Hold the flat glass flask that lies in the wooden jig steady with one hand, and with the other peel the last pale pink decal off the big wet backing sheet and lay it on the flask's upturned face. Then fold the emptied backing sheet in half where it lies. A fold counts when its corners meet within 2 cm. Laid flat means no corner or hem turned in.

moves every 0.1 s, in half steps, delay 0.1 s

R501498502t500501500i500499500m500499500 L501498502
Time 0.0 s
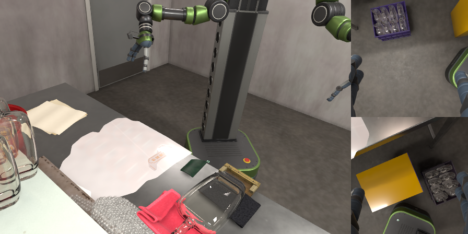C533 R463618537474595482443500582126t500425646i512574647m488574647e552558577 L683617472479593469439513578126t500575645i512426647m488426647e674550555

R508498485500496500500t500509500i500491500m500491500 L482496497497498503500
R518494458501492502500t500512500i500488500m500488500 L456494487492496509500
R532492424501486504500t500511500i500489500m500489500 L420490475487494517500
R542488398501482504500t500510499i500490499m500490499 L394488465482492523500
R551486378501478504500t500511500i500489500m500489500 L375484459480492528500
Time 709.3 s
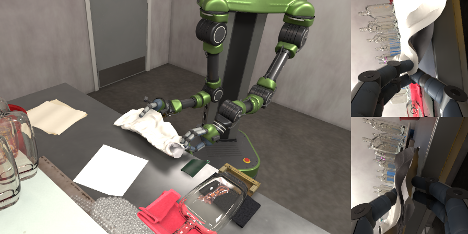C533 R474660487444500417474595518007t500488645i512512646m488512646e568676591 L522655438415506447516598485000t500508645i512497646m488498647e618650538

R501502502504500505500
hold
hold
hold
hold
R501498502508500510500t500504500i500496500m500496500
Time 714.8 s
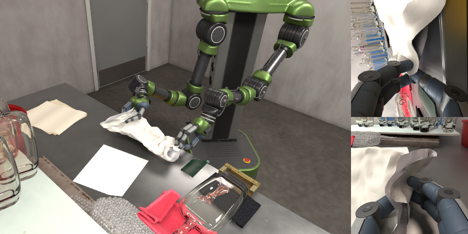C533 R460656473463522410407491535000t500494646i512505648m488505647e534676568 L517655436431529434535594505000t500508645i512497646m488498647e607638534

Rm500486493
R501498502501498504500 L503498501
hold
hold
hold
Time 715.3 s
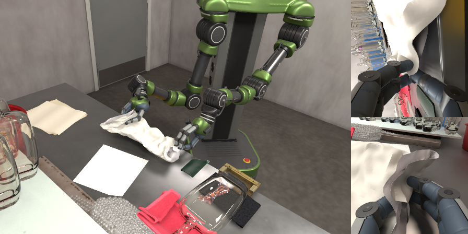C533 R460657473464523410407483533000t500494646i512505648m488504647e533676567 L516655436431530434536593506000t500508645i512497646m488498647e607637534

R504500499
R510500497
R510500497
hold
hold
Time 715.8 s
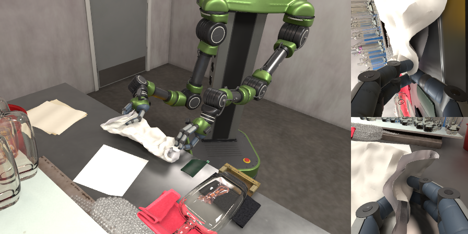C533 R461657472464523410407483533000t500494646i512505648m488504647e533676567 L517655436432530434536593506000t500508645i512497646m488498647e607637534

hold
R501496502498502494500t500519489i500485492
R501496502494502489500t500508494i500495495m500496496
R501494502493504485500t500487499i500514499m500514500
R499494503493504484500t500476500i500525499m500522500
R499494504493504484500t500471501i500525500m500526501
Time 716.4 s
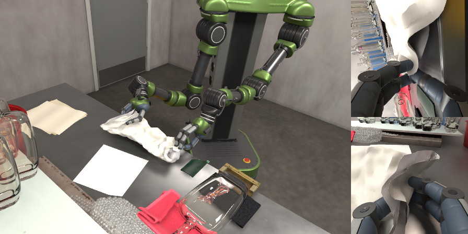C533 R461657472464522410407489535002t500490644i512510646m488509645e534676568 L517655436432530434536593506000t500508645i512497646m488498647e607637534

R499494504493504484500i500519500m500521500
R499494504493504484500t500491500m500511500
R499494503493504484500i500504500
R499494503493504484500
R501494504494504483500
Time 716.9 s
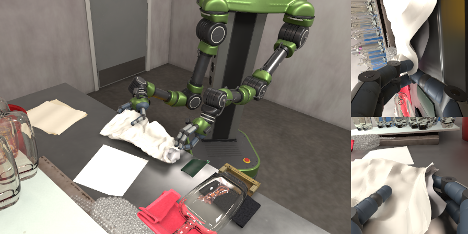C533 R460656472464522410407502538050t500466646i512533646m488533646e534676568 L517655436432530434536593506000t500508645i512497646m488498647e607637534

R506488513492506475500
R509480522491508467500
R514474531489510459500
R516470535488510458500
R516474543489508461500
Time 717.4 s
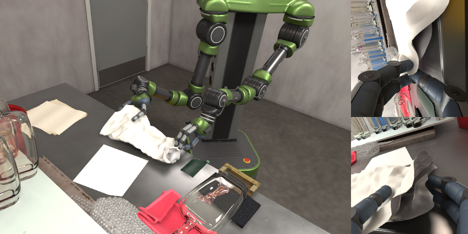C533 R461653476464525410412523542050t500466646i512533646m488533646e536677570 L517655436432530434536593506000t500508645i512497646m488498647e607637534

R521480550489506466500
R523484558488504470500
R524486562489502472500
R524486562489502472500
R524486562489502472500
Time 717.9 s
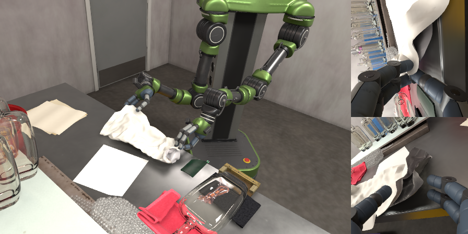C533 R465650486467526409422546542050t500466646i512533646m488533646e542678574 L517655436432530434536593506000t500508645i512497646m488498647e607637534

R524488562489502472500
R524488560489502474500
R516490543494500481500
hold
R503496510499500496500
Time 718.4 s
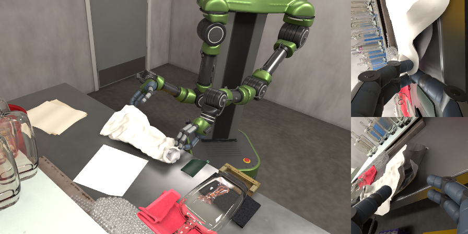C533 R470648497470526408431561539050t500466646i512533646m488533646e550678577 L517655436432530434536593506000t500508645i512497646m488498647e607637534

hold
hold
L501494502
L501492502t500490495i500504497m500506496
L501490502t500504499i500491500m500491499
Lt500514500i500482501m500482500
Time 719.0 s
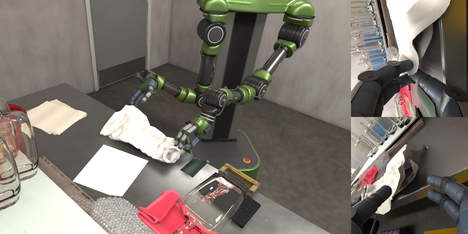C533 R470648497471526408432562539050t500466646i512533646m488533646e550678577 L516655436432530434536593506000t500508645i512496646m488498646e607637534

L503490501t500516501i500481501m500480500
L503490501i500487501m500485501
L503490501m500493500
L503492503t500501500i500499500
L508498510
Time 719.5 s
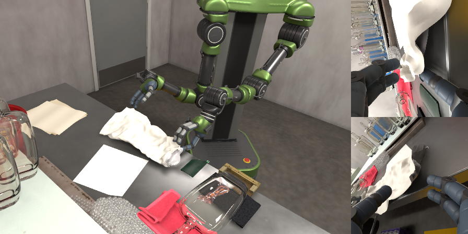C533 R470648497471526408432562539050t500466646i512533646m488533646e550678577 L516653436432530434536593506028t500523645i512478646m488478646e606636534

L516504516497500503500
L519510521496500506500
L522512522494500506500
L522514522494500506500
L525512524494500506500
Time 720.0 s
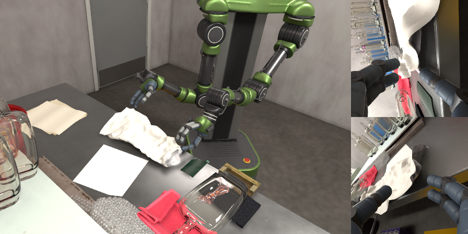C533 R470648497471526408432562539050t500466646i512533646m488533646e550678577 L519655439431527433534594504028t500523645i512478646m488478646e609642536

L530508528494502508500
L536504532495502510500
L540500538495504512500
L538496538496504514500
L528496529
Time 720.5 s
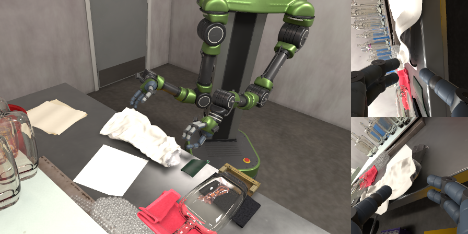C533 R470648497471526408432562539050t500466646i512533646m488533646e550678577 L525656445428521433528596500028t500523645i512478646m488478646e615651542

L518496517498502507500
hold
L503498503
hold
hold
hold
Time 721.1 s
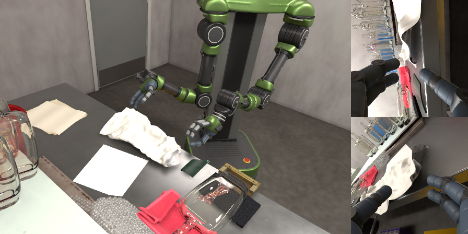C533 R470648497471526408432562539050t500466646i512533646m488533646e550678577 L528656447427517434524597499028t500523645i512478646m488478646e619656545

hold
L500500500
hold
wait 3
L503494503511498509500t500506500i500494500m500494500
L506492506523494518500
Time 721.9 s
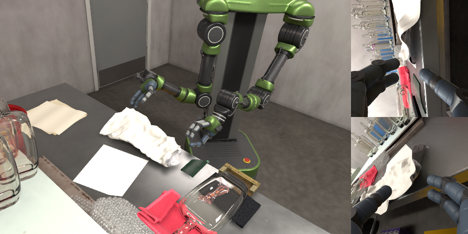C533 R470648497471526408432562539050t500466646i512533646m488533646e550678577 L528656447427517434524597499028t500523645i512478646m488478646e619656545

L509490508534492527500
L509490510539492529500
L509490510539492529500
L509490510539492529500
L509490510537492530500
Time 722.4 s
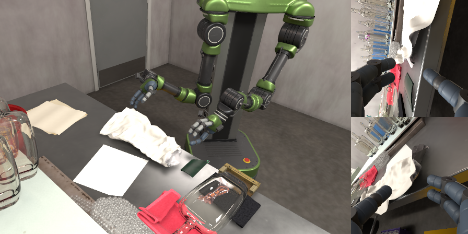C533 R470648497471526408432562539050t500466646i512533646m488533646e550678577 L529655448427520434506597523039t500529645i512472647m488472646e621656544

L509490510537492530500
L509490510539492529500
L509490510539492529500
L507492508539492529500
L504494507537490530500
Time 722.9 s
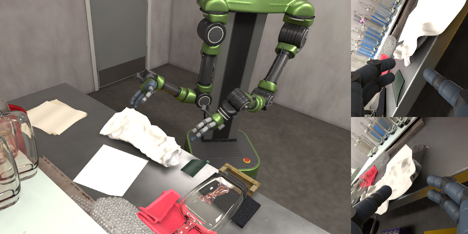C533 R470648497471526408432562539050t500466646i512533646m488533646e550678577 L531653450427523435485587547040t500529645i512472647m488472646e623656542

L504496505537490528500
L503496503535490529500
L503496503535490529500
L504496505535488529500
L504496505537488528500
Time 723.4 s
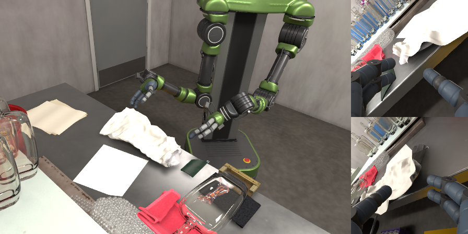C533 R470648497471526408432562539050t500466646i512533646m488533646e550678577 L531652451427524436465567565040t500529645i512472647m488472646e625656541

L504496505537488528500
L503496503536490526500
L503496503536490526500
L503494503535490529500
L503496503535490529500
